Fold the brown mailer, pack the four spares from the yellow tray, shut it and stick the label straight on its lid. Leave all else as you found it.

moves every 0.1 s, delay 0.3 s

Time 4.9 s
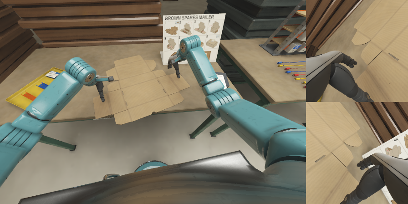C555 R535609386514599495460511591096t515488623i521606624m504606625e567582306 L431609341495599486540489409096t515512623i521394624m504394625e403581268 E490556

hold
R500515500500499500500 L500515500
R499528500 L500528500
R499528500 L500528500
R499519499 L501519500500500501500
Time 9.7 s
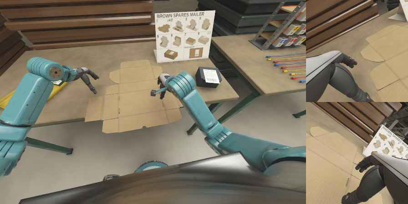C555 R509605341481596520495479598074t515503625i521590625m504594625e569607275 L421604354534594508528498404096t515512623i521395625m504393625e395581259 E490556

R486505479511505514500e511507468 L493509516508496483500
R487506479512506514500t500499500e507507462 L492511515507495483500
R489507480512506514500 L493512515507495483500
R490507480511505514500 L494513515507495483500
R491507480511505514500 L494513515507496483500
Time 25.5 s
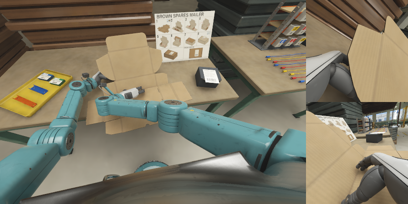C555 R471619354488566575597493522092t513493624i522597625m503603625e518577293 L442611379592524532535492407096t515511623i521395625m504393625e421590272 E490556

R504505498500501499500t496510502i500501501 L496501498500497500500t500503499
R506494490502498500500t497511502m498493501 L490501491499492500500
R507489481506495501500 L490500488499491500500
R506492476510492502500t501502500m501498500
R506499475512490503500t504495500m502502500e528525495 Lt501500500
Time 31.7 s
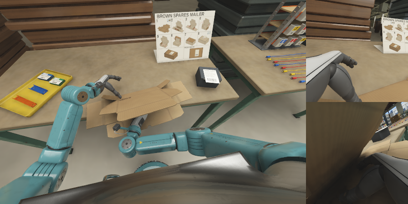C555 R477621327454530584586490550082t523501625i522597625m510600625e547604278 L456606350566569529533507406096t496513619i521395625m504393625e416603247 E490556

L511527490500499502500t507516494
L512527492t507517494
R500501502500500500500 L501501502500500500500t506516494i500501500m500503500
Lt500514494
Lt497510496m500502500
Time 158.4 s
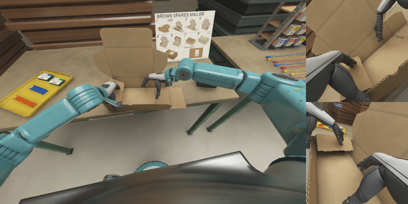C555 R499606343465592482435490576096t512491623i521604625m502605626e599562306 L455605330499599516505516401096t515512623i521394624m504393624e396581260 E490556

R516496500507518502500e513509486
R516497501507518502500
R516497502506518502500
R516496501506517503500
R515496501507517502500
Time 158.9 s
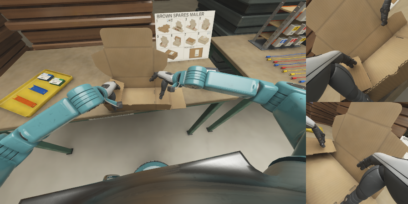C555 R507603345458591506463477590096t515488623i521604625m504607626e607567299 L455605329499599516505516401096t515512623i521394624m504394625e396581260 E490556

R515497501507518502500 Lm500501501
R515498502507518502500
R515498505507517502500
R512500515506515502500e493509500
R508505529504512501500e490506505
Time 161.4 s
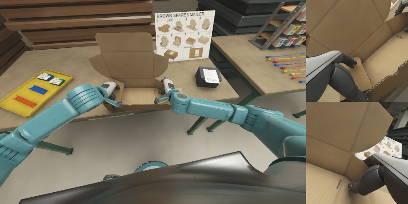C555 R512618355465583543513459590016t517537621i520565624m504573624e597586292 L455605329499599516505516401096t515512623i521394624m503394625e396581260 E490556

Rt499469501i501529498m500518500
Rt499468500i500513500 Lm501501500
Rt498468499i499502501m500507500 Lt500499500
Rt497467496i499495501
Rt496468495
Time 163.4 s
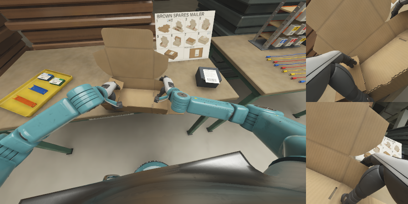C555 R512616356463582543514459590076t519502622i521593625m504593625e597586293 L455605329499599516505516401096t516508623i521394624m504393625e396581261 E490556

Rt485487496
Rt485488497
Lm500501500
Rt485488497
Rt484487496
Rt484488496
hold
Rt484488496
hold
Rt483487496
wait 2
Rt483488496
hold
Rt482488496
Rt482489496
Rt482488496
Rt482489496
Rt482488496
Rt482489496
Rt482488496
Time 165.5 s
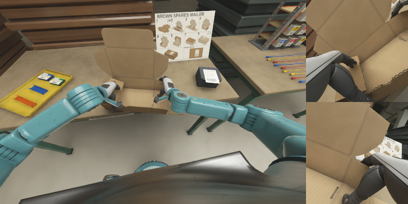C555 R511616355463582543514459590075t516503622i521593625m504593625e597586293 L455605330499599516505516401096t516508623i521394624m504394625e396581261 E490556

Rt482489496
Rt482488496
Rt482489496
Rt482488496
Rt482489496
Rt482488496
hold
Rt483489496 Lm500502500
Rt483488496 Lm500502501
hold
Rt483489496
Rt483488496
Lm500501500
hold
hold
Rt484488496
Lt501499500
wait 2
Rt484488497
Rt484487497 Lm500500499
Rt485488497 Lt501499501
Rt484487496
Rt484488496
Lm500500501
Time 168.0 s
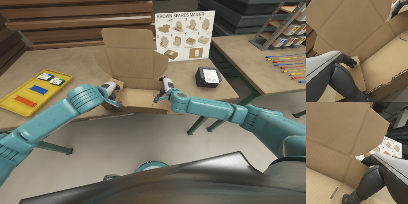C555 R511616355463582543514459590075t516503622i521593625m504593625e597586293 L455605330499599516505516401096t516508623i521394624m504394625e396581261 E490556

Rt485488496
Lt500498500
hold
hold
Rt485487497 Lm500501500
Rt485488497
Rt485487497
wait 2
Rt486488496
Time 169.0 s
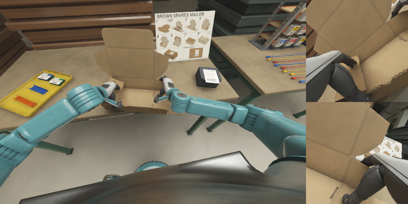C555 R511616355463582543514459590075t516502622i521593625m504593625e597586293 L455605330499599516505516401096t516508623i521394624m504394625e396581261 E490556

Lm499501500
hold
Rt486487496 Lt500499500
hold
Rt486487497 Lm500501501
Rt486488497
Rt486487497
Rt486488497
Rt486487497
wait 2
Rt486488496
hold
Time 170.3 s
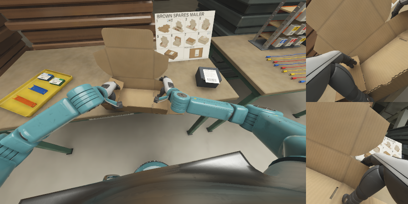C555 R511616355463582543514459590076t516502622i521593625m504593625e597586293 L455605330499599516505516401096t516507623i521394624m504394626e396581261 E490556

Lm499500499
Rt486487497
Rt486488497
Rt486487497
Rt486488497
Rt486487497
Rt487488497
hold
Lm500500501
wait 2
Rt487487497
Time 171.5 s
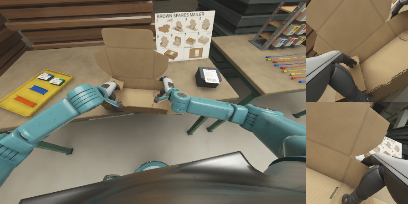C555 R511616355463582543514459590076t517502622i521593625m504593625e597586293 L455605330499599516505516401096t516507623i521394624m504394625e396581261 E490556

Rt487488497
hold
hold
Rt487487497
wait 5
Lm501500499
hold
Lt499499500
hold
hold
hold
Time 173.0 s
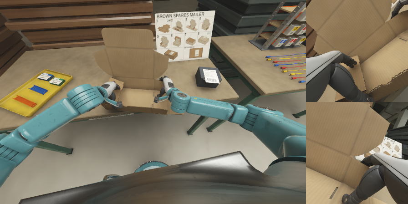C555 R511616355463582543514459590076t517502622i521593625m504593625e597586293 L455605330499599516505516401096t516507623i521394624m505393625e396581261 E490556

Lm499501501
hold
Lt500499500
hold
hold
hold
Lt501500500
hold
hold
Lt501499501
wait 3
Lm499500500
Lt500499500
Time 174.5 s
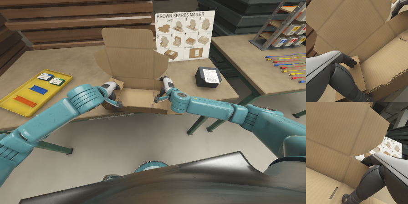C555 R511616355463582543514459590076t517502622i521593625m504593625e597586293 L455605329499599516505516401096t516507623i521394624m504393625e396581261 E490556

hold
hold
hold
hold
hold
Lm499501500
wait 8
L501501500t499499500 B500502499
L501501500500499500500 B500503497
R504512500500499497500 L501501500m500501501 B501504496
R504512500500498498500t488487497 L502501500499499500500 B501506495
R505512500501498498500 L503501499499498500500m500500501 B501507494
R505512500501498497500 L503501499t500499500 B501508493
R505512500 L503501499500498500500t500500501 B501509492
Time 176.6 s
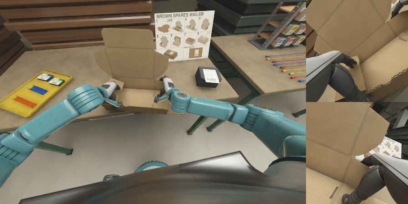C555 R512616356463583542513460591076t517502622i521593625m504593625e597585293 L456605329499599516506516402096t516507623i521394624m504394625e397582261 E490556

R505512501500498498500 L504501499500498500500t500503501 B501510491
R505511501500498498500 L504501498500498500500m500500499 B502511491
R506511501501497498500 L505501498499498500500t500501500 B502512490
R505511501501497498500 L504501499499497500500t501500499 B502513489
R506512501501498498500 L505501498500497500500t501499500 B502513488
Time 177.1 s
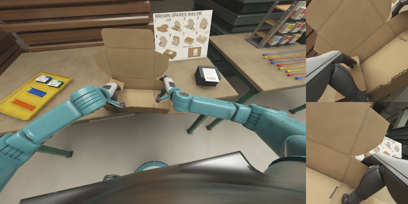C555 R513616356461583541510460591076t517502622i521593625m504593625e599584292 L457605328498599516509516402096t515511623i521394624m504393626e399583262 E490556

R506512501500497498500 L505501498500498500500 B502514488
R506512501500497498500 L506501498499498500500 B502515487
R506511502501497498500 L506501497499497500500 B502515487
R506511502501497498500t487487497 L506501497500497500500 B502516487
R506512502501497498500 L506501498500497500500 B502516486
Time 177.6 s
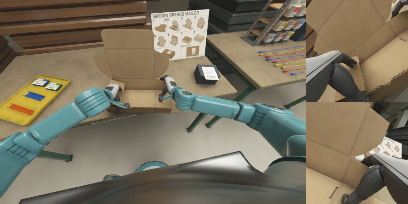C555 R514616357459583539506460591076t517502622i521593625m504593625e601582292 L460605326498599516514516402096t516512623i521394624m504394625e401585264 E490556

R506512502501497498500 L506501498500497500500 B502516486
R507512502501497498500 L506501498499497500500t499500500 B503516486
R507512502500497498500 L506501498499497500500 B503516486
R506512502500497498500 L506501498500497500500m500501501 B502516486
R506512502501497498500 L507501498500497500500t500499500 B502516486
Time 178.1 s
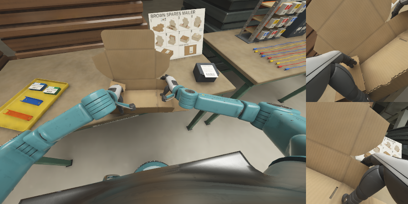C555 R515616358457582537501459591076t517502622i521593625m504593625e604580292 L463605325497599516519516403096t516512623i521394624m504393625e406586266 E490556

R506511502501497498500 L506501498500497500500t500498500 B502516487
R507512502501497498500t486487496 L506501498499497500500t500498500 B502515487
R506512502501497498500 L506501498499497500500 B502514487
R506511502501498498500 L506501498500498500500t500501501 B502514488
R507511502501498498500t486487497 L506501499500498500500 B502514489
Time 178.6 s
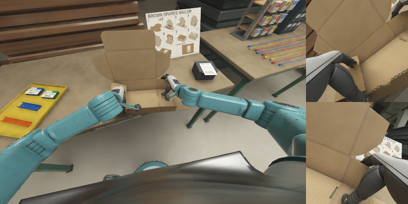C555 R517616359456583535496459591076t517502622i521593625m504593625e606578291 L466605323496599516524516404096t515511623i521394624m505394626e410588268 E490556

R506511502501497498500t486488497 L505501499500498500500t500501500 B502513489
R506511502t486487497 L504501499500498500500 B502511490
R506511502501498498500t486488497 L504501499499498500500m499500499 B501510491
R506511502t486487497 L504501500499498500500 B501510492
R506511502501498498500t486488497 L504501500500498500500 B501509492
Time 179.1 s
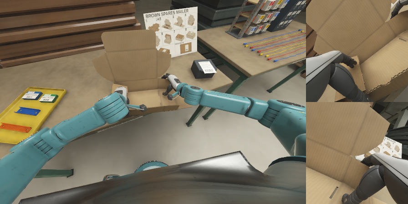C555 R518616360454583533492459591076t517502622i521593625m504593625e608576292 L469605322495599516528516405096t515513623i521394624m504394626e414589269 E490556

Rt486487497 L503501500 B501508493
Rt486488497 L503501500500499500500 B501506494
R505511501501499498500 L503500500499499500500 B501505496
L502501500499499500500t501499500 B501504497
R505511501 L502501501m500501501 B500503498
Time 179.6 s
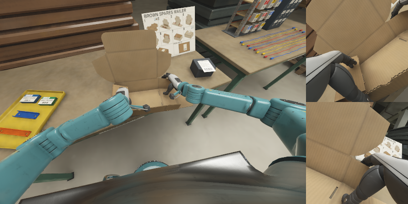C555 R518616361453583532490459591076t517502622i521593625m504593625e608575292 L471605321495599516531516406096t515512622i521394624m504394625e417590269 E490556

L501501501
hold
Rt486488497 Lt499501500
hold
Rt486487497
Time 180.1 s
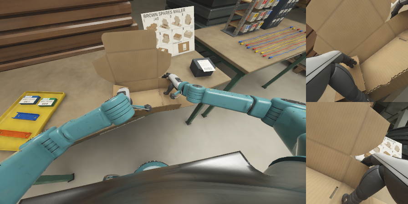C555 R518616361453583531489459591076t517502622i521593625m504593625e609575292 L471605321495599515532516407096t516511623i521394624m504394625e418590270 E490556

hold
hold
R500501501500500500500
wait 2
Rt492493497
Rt494492497
Rt495493498
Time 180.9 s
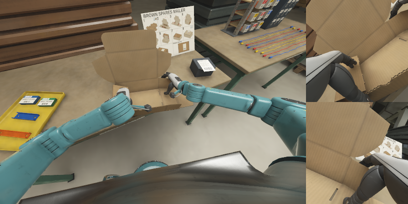C555 R518615361453583531489460591081t511497621i521593625m504593625e609574292 L471605320495599515532516407096t515513622i521394624m504394625e418590269 E490556

Rt496492498 Lt501499500
Rt497494498
Rt498493498
Rt499493498
Rt499492499 Lt500501501
Rt499492499
Rt500492499 Lm501500500
R501505499t500494498
Rt500490498 Lt500499501
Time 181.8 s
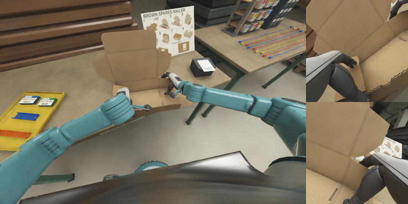C555 R518615361453583531489460591083t512495621i521593625m504593625e609574292 L471605321495599515532516407096t516513622i521394624m504394625e417590269 E490556

Rt501493498
Lt499498501
hold
Rt501494499 L499500501499501499500t500496501m499501500
L497498501497504495500t501497501
Rt501494499 L494496500494507490500
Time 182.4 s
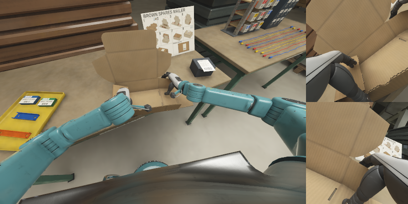C555 R518615361453583531488460591083t513494620i521593625m504593625e609574292 L471605320495599515532516406096t514514622i521394624m505393625e417590269 E490556

L492494499492508488500
L493494500492508488500t500501500
Rt501494499 L494495501492507489500
L494495502491505489500
L494495502491504489500
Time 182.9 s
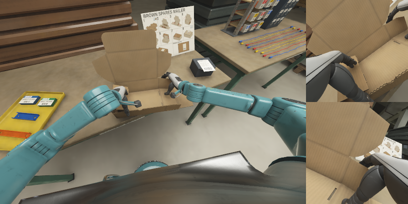C555 R518615361453583531488460591084t514494621i521593625m504593625e609574292 L469603320512599505522502402096t515511623i521394624m504394625e410589265 E490556

L495495502491504489500
L495496502491505489500
L494496502491505489500
L493496502492505489500
L493497502493505489500
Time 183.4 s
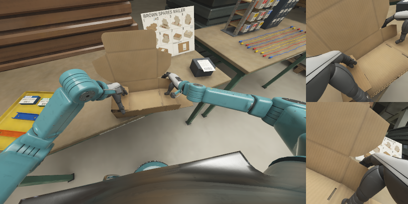C555 R519615361453583531488460591084t514494621i521593625m504593625e609574292 L467600320531594487511483402096t515512623i521394624m504394625e406588263 E490556

Rt501494499 L493498503494506489500
L493499503494506489500
L493498503494506489500
R499503499 L493498503494506489500
R501497499 L492500503494507487500
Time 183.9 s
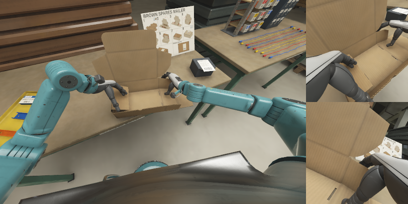C555 R519615361453583531488460591084t514494621i521593625m504593625e609574292 L464598320548583472496470405096t515512623i521394624m504394625e403588260 E490556

R504489500 L491501503495508486500
R513481503t500501501 L490501503495508485500
R520477500t500508504 L492501502496507486500
R519473486t500511504 L495501502498504492500m499500500
R513472470t500506503i500504500m500504500 L498501501499502497500
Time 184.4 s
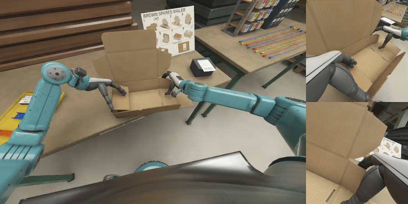C555 R521611361453583531489459591089t515489620i521593625m504593625e611571292 L461596321561566457474465410096t515512623i521394624m504394625e402588259 E490556

R500478459499500501500t500501501e515487489 L500500500m499499500
R486485457497501501500e503498498
R471487464495503502500e486511511
R461488471493504503500e472519522
R456487476492504504500
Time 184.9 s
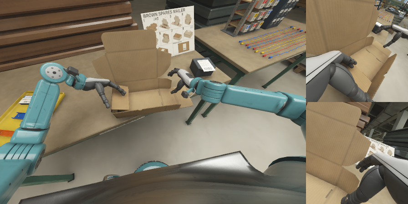C555 R524598346453583530490461591085t515497624i521597625m504597625e619564287 L459596322564560453468465412096t515512623i521394624m504394625e403589259 E490556

R455487478492504504500 Lm500499500
R455488478492504504500
R455492477492504504500e446519523
R455499478492504504500e445517517
R455505479492504504500e445519509
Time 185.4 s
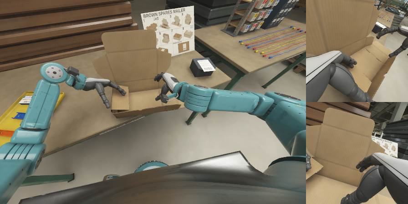C555 R502592331449583523499473596085t515497624i521597625m504597625e598576299 L459596322564560453468465412096t515512623i521394624m504394625e403589259 E490556

R456510479492504504500e447519502
R459511480493503504500e452516498
R466510483495502503500e462512496
R476507489497502502500e473508496
R488504494498501501500
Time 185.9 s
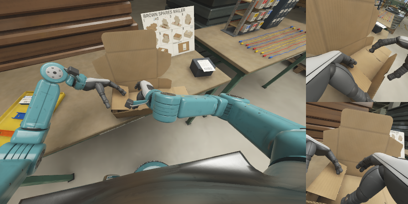C555 R478594319444582514507488599085t515497624i521597625m504597625e570585303 L459596322564560453468465412096t515512623i521394624m504394625e403589259 E490556

hold
R500500500
hold
R498502500501501500500
R493508499504502500500
R488514498507503500500 Lm499500499
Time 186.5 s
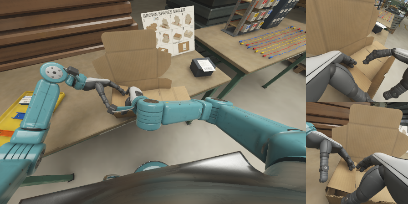C555 R472596316443581513509491599085t515497624i521597625m504597625e562587302 L459596321564560453468465412096t515512623i521394624m504394625e403589259 E490556

R485516497507503500500
R487515498505502500500
R491512500497499500500
R496509502490496500500
R499504502491497501500e505497503
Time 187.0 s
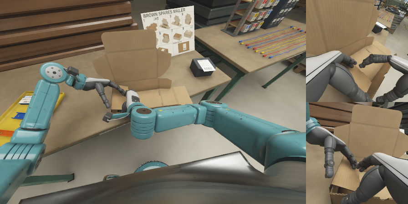C555 R467601315444580522513483598085t515497624i521597625m504597625e557591299 L459596321564560453468465412096t515512623i521394624m504394625e403589259 E490556

R500501501 L499498500m500500501
L498490501
L493482502501499500500t500497501i500503501m501505501
L478481499503497497500t500492501i500509501m501511500
Rm500501500 L463485496505496493500t500489501i500511501m500512500
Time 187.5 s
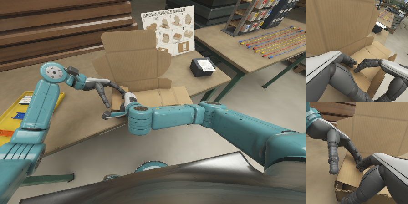C555 R465604316443581513510492599085t515497624i521597625m504597625e558590299 L459596321564560453468465412096t515512623i521394624m503393625e403588259 E490556

L456494497508494489500t500494500i500506500m500504500
L459504501509493488500t500496500i500504500m500503500
L470518508509493487500t500497501i500503501m500502500
L481529516510493487500t500491501i500506501m500505500
L488535523510492487500t500498500i500501500m500500499
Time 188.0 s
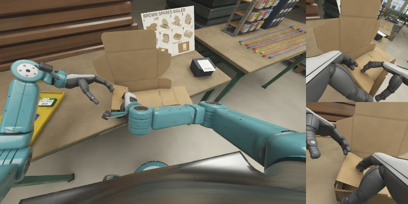C555 R465604316443581513510492599086t515497624i521597625m504598625e558590299 L444589321574556464472477407083t515502624i521404625m504404625e396588250 E490556

L492537528509492488500t500495500i500503500m500501500
L496535535508493490500t500504499i500497499m500499500
L501529538506495493500
Rm500499500 L512518531504497496500
L519508521i500499500
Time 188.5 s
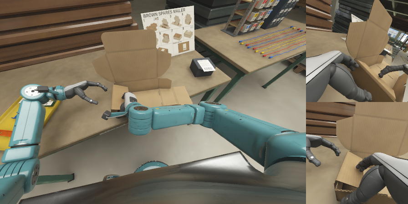C555 R465604316443581513510492599086t515497624i521597625m504598625e558590299 L436604333589542483482500402074t515496625i521409626m504406625e405596250 E490556

L514502510
hold
L500500500
hold
L502500500
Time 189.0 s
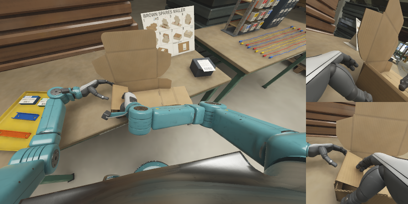C555 R465604316443581513510492599086t515497624i521597625m504598625e558590299 L441611345592538489486506401079t515500624i521406625m504406625e411595258 E490556

L509500499
L515500499
L515500500
R499500501 L512500499
R499500503 L508500498
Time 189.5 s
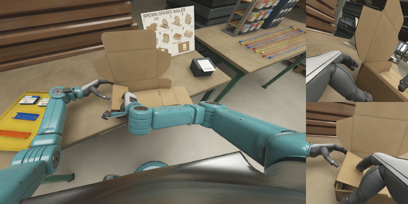C555 R465604316443581513510492599086t515497624i521597625m504598625e558590299 L444611345592538489486506401079t515500624i521406625m504406625e412596257 E490556

R498500506501501500500 L505500497
R498500507502502500500 L504500495
R499500507m500500501 L503500494
R500500507501501501500 L502500495500500499500
R500500507 L502500496
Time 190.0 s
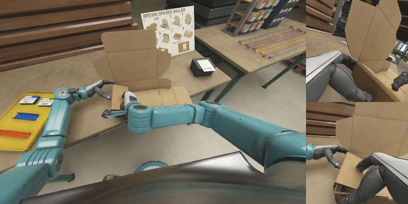C555 R464604318443581515512490599086t515496624i521597625m504597625e557590299 L449611343592538489486506401079t515500624i521406625m504406625e414598255 E490556

R500500505500501501500t501502501 L502500496i500502500
R500500504499501500500t501503501m499500500 L501501496
Rt501504501 L501501497i500503500
R499501502t501506501 Li500504501
Rm500500499 Lt501501501i500505501
